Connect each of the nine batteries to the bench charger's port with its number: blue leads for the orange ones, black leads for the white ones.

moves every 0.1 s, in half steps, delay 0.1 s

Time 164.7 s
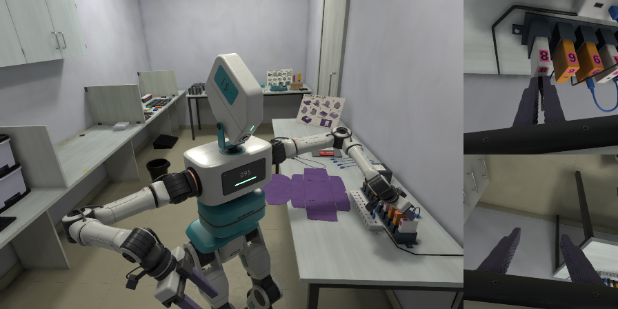C524 R478665369558582500499500600070e380627410 L674688482569571518474501597009e616619541

L502516503
L502506503
L501498502
L501498502
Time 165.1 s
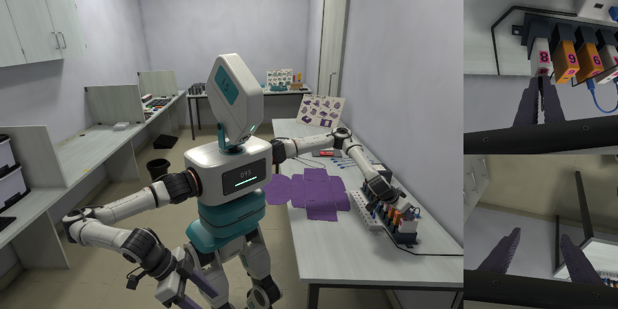C524 R479666369557582500499500600070e380627410 L674688482568571518474500597009e616619541

hold
hold
L500498500
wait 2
R500500500495494503480 L500498500500500500510
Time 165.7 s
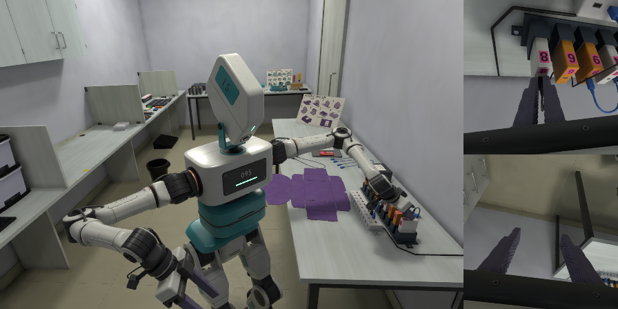C524 R479665369557582500499500600070e380627410 L674688482567572518474500597009e616619542

R501500502487486505500 L500498500500500500507
R502500503477474508500
R504500502469462513500 L497498499
R504500502461452520500 L493492500
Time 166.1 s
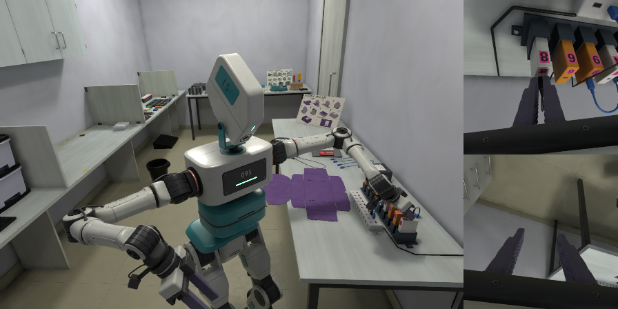C524 R479665369554584498488510599050e381625410 L674688482567572518474500597017e616619542

R504500502456444523500 L487486498500500500504
R504500502457442525500 L478474494
R505500504459440526500 L470462492500500500540
R505500504463438528500 L464452489497496502540
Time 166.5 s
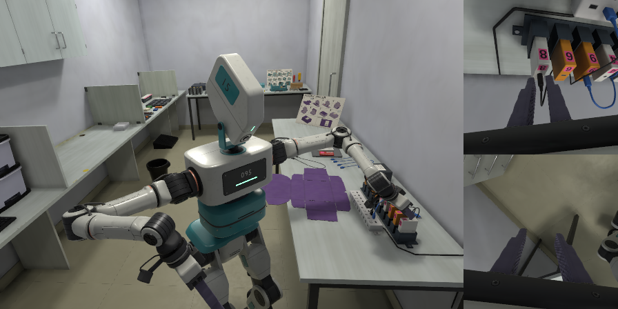C524 R480665369542590490448533578050e384620406 L671684482567572518474500597020e616618542

R504498502466438529500e524464482 L458450487489490504529
R505496501467438531500 L453452486477480508500
R505498504470438531500 L450458485468468512500
R505500504473438534500 L448466481456456516500
